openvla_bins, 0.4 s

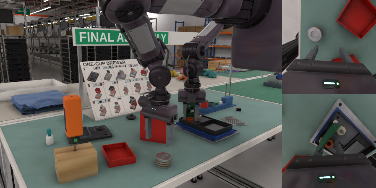R 213 102 995, -1 97 23, 99 5 -16, 35. L 57 146 755, -1 97 23, -74 -16 65, 73. Base. Camera 374, 1 -97 -23

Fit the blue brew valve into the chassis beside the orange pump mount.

128 88 119 128 128 128 82 128 128 128 128 128 128 168 128 128 128
